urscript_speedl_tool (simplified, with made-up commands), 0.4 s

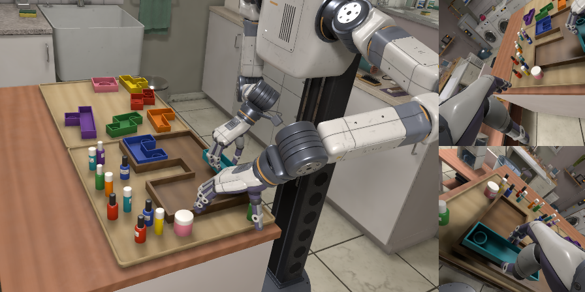R 95 636 1022, 0 100 0, -87 0 -49, 41, tips 15 18 124, 24 74 125, 7 74 125, -10 43 56, -22 41 51. L 87 516 646, 0 100 0, 89 0 -47, 96, tips 15 12 123, 21 -106 124, 4 -106 125, -13 -107 122, -28 -104 102. Base. Camera 715, 6 49 87, 99 -12 0

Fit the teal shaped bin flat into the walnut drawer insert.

right: speedl(in_tool([0.000, 0.000, 0.013, -0.01, -0.03, 0.00]), a=5)
right: rq_move(184)
right: set_thumb([0.000, 0.000, 0.000])
right: set_index([0.000, 0.000, 0.000])
right: set_middle([0.000, 0.000, 0.000])
right: set_ring([0.000, 0.000, 0.000])
right: set_little([0.000, 0.000, 0.000])
left: speedl(in_tool([0.000, 0.000, 0.000, 0.00, 0.00, 0.00]), a=5)
left: rq_move(0)
left: set_thumb([0.000, 0.000, 0.000])
left: set_index([0.000, 0.000, 0.000])
left: set_middle([0.000, 0.000, 0.000])
left: set_ring([0.000, 0.000, 0.000])
left: set_little([0.000, 0.000, 0.000])
set_base([0.000, 0.000, 0.000])
